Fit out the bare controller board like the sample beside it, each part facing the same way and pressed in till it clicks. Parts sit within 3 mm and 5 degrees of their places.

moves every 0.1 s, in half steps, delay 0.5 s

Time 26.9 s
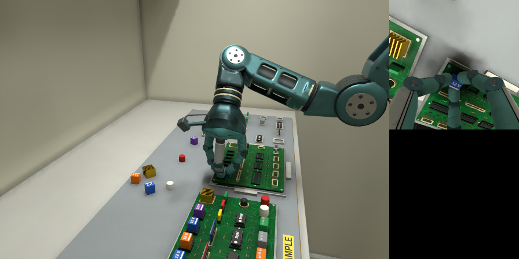C523 R515587397499600500528500596011t500488651i513507652m487507652e582544394

Rt500499500i501500500m499500500
Rt500498500i501501500m499501500
Rt500498499i501501499m499501499
Rt500498499i502501499m498501499
Rt500498500m498501500
Ri502501500m498501500
R500490500
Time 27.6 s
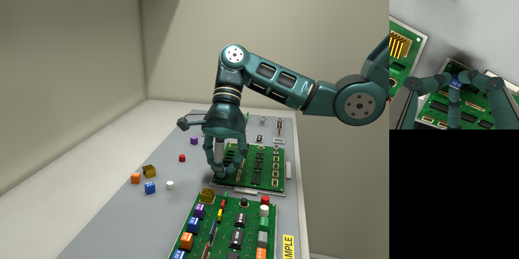C523 R515587397499600500529500596015t500486652i515508653m485508653e582544394

R500470500t500498500
R484456496500504500500t500497501
R453456488500512500500
R423468481499518498500t500498501
R404484476499522498500
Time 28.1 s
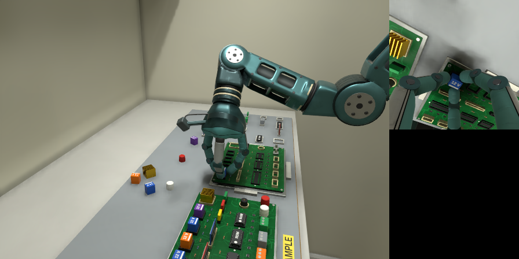C523 R515586397499600500529501596021t500483651i517510652m483510652e582544394

R403496474500522500500
R410504477501520502500
R429512482501516502500
R451518488501512502500
